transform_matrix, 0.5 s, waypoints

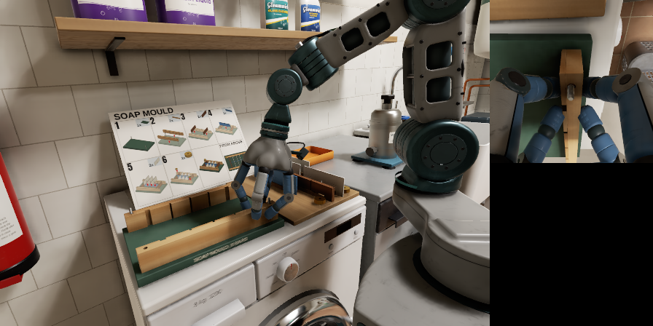R 400 145 57, 3 29 -96, -63 75 21, 28, tips 0 -23 156, 23 0 156, 0 23 156, -23 0 156. Base. Camera 7 466 327, 76 -57 -30, -61 -79 -7
matrix: -0.778 -0.628 0.033 0.400 -0.593 0.750 0.292 0.145 -0.208 0.207 -0.956 0.057; gripper: 0.028; thumb: 0.000 -0.023 0.156; index: 0.023 0.000 0.156; middle: 0.000 0.023 0.156; ring: -0.023 0.000 0.156
base: 0.000 0.000 0.000

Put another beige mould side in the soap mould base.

matrix: -0.777 -0.629 0.032 0.399 -0.594 0.749 0.294 0.145 -0.209 0.210 -0.955 0.057; gripper: 0.049; thumb: 0.000 -0.033 0.156; index: 0.033 0.000 0.157; middle: 0.000 0.033 0.157; ring: -0.034 0.000 0.157
